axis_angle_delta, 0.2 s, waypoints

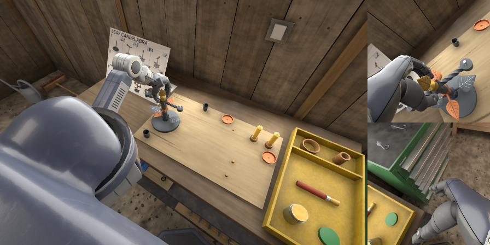R 288 -406 205, 51 47 -72, 33 -88 -34, 96, tips 15 -12 123, 21 106 124, 4 106 125, -13 107 122, -28 104 102. L 440 482 177, 0 0 -100, -100 -8 0, 34, tips 15 -22 124, 24 -71 125, 6 -71 125, -10 -40 66, -21 -39 59. Base. Head 41 51. Camera 89 51 689, 47 41 -78, 66 -75 0

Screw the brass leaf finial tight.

right position: 0.0 0.0 0.0; rotation: 0.70 -0.71 0.10 0.1
left position: 0.1 -0.1 0.0; rotation: 0.00 0.00 1.00 50.1; gripper: 3.5; thumb: 0.0 0.1 0.0; index: 0.0 -0.1 0.0; middle: 0.0 -0.1 0.0; ring: 0.0 0.0 0.0; little: 0.0 0.0 0.0
base: 0.0 0.0 0.0
head: -0.1 0.0
